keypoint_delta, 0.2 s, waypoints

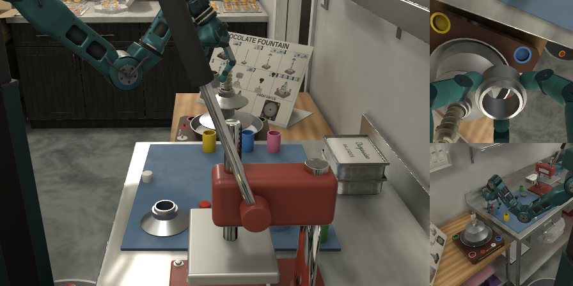R -11 405 1287, -1 100 2, -99 -1 17, 45, tips 0 -32 152, 27 15 152, -26 15 152. Base. Camera 1458, 0 43 90, 100 0 0

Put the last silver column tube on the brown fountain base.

R518470543488500502517501496t500509497i488493496m511493496
